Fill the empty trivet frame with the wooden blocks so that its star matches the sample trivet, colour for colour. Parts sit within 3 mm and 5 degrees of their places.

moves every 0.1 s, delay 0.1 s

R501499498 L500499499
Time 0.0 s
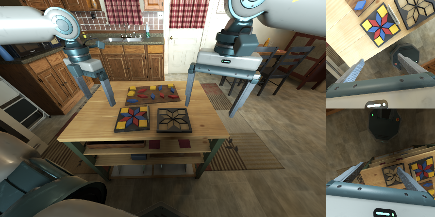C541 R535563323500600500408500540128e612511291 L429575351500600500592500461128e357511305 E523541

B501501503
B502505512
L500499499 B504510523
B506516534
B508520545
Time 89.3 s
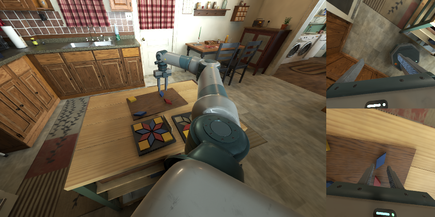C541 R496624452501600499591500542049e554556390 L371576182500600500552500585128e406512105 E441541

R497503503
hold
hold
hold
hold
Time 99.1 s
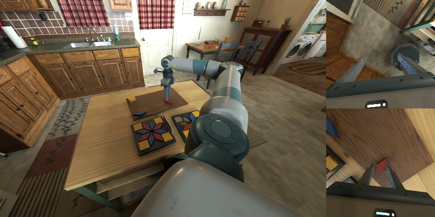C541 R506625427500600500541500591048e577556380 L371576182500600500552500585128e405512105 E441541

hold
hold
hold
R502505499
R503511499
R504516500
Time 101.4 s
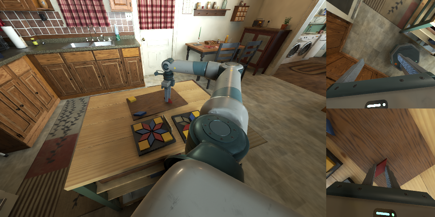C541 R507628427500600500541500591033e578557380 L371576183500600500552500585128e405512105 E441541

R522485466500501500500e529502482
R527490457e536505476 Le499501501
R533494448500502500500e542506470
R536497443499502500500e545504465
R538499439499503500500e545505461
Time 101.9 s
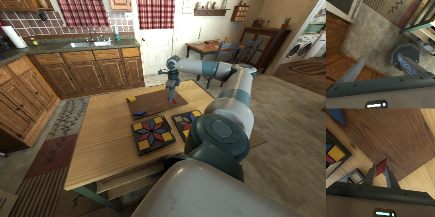C541 R515622414500600501542499591033e589557372 L371576182500600500552500585128e405512105 E441541

R538499438e545504458
R537499440499502500500e542504457
R534500444499502500500e536504459
R529502452e532503462
R524505461499502500500e523504469
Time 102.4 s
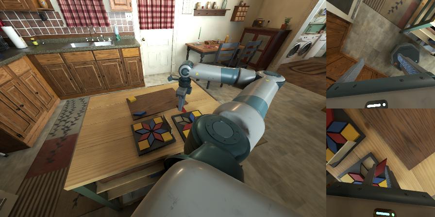C541 R529622391500600501544499590033e606559356 L371576183500600500552500585128e405512105 E441541

R517508472e517501477
R511510481e510501485
R507510489
R504508495
hold
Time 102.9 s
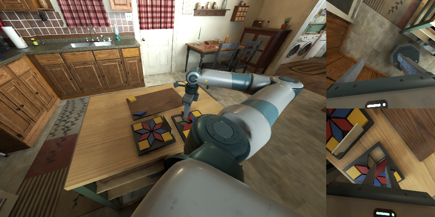C541 R535626380500600501546499589033e613560347 L370576183500600500552500585128e405512105 E441541

hold
hold
hold
R500504499
R500508499
R500511499
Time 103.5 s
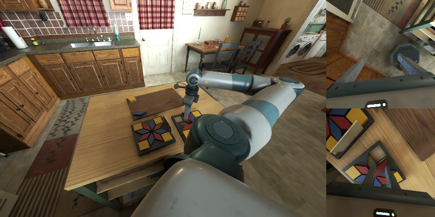C541 R536628380500600500546500589033e614560347 L370577183500600500552500585128e405512105 E441541

R501511500
R501510499
R501509499
R501507499
R501505500500500500510
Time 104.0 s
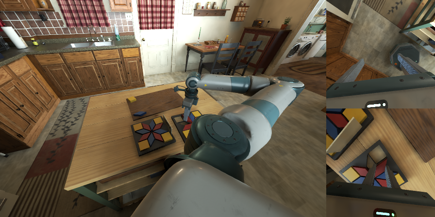C541 R536632380500600500546500589033e614560347 L370577183500600500552500585128e405512105 E441541

R500503500500500500507
hold
hold
hold
hold
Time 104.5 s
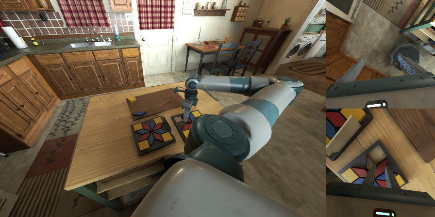C541 R536634380500600500546499589033e613560347 L370577183500600500552500585128e405512105 E441541

R501498499
R501491499
R500482499e501503499
R497472501
R493465504500501500500
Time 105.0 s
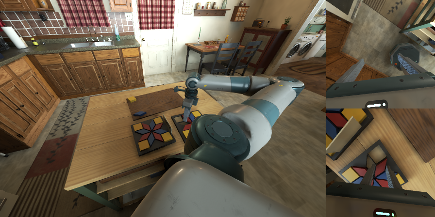C541 R536631380500600500546500589040e614560347 L370577183500600500552500585128e405512105 E441541

R484462508500502500500
R475464513500503500525
R463470519500504500500e466497541
R453478525500505500500e458497548
R445486529500506500500
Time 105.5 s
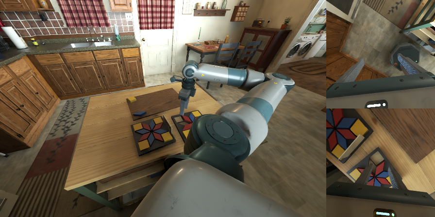C541 R529618384500600501548499588066e608559355 L370577183500600500552500585128e405512105 E441541

R441492532500507500500
R438496532500507500500
R437498533500507500500
R436499533501507501500
R436499533501507501500
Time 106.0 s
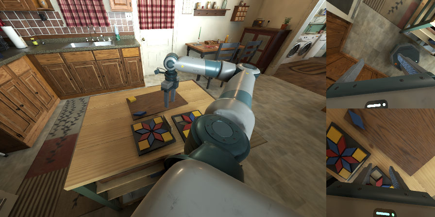C541 R506614396501600500556500583065e587556374 L371576183500600500552500585128e405512105 E441541

R437499533501507501500
R437499533501507500500e435497528
R437499534501507500500e434496525
R436499534501507500500e432495522
R436499534501507501500e433495518
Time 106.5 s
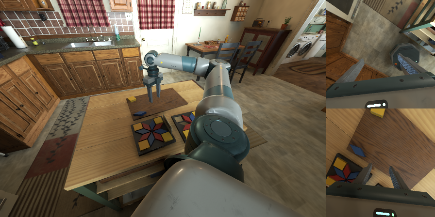C541 R481615409501600499564500577065e562555387 L371576183500600500552500585128e405513105 E441541

R436499534501507501500
R437499534502507501500
R438500534502507500500
R440505532502507500500
R444510530501507500500
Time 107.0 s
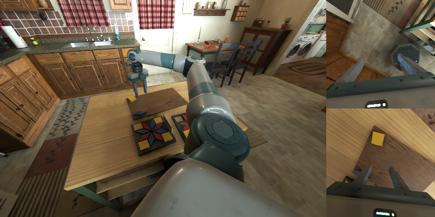C541 R456614423501600499571500570065e535553393 L371576182500600500552500585128e406512105 E441541

R452517526501506501500
R461521522
R473523516502503501500
R482521511
R491516506
